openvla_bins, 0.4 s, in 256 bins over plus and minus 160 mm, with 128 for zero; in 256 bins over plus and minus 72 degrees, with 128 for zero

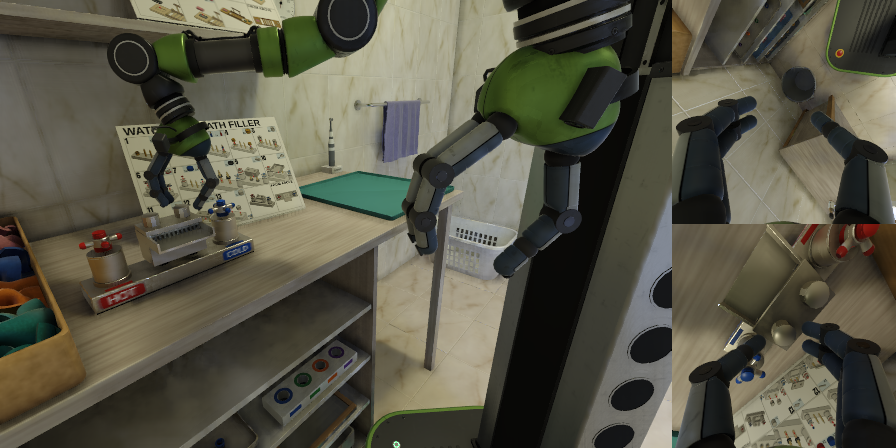R -291 -46 609, -18 93 33, -98 -16 -10, 40, tips 0 -29 145, 12 28 146, -12 28 147. L 106 17 258, -35 88 33, 93 31 17, 60, tips 0 39 145, 12 -38 146, -12 -38 146. Base. Camera 314, -2 -93 -36

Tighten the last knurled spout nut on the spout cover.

126 128 129 134 73 93 80 128 128 128 128 128 128 128 128 128 128 128 128 128 128 128 122 128 128 128 128 128 128 128 128 128 128 128 128
